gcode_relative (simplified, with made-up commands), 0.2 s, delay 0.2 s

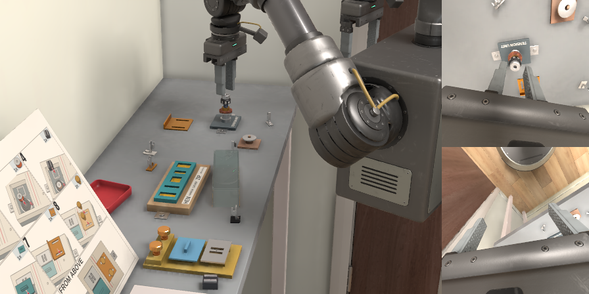R 273 -160 1051, 0 0 -100, 0 100 0, 110. L 535 -17 953, 0 0 -100, -7 100 0, 30. Base. Camera -438 1256 1562, 55 -71 -43, -79 -61 -1

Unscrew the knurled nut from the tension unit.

T2 G91 G1 X-0.2 Y-0.1 Z-3.9
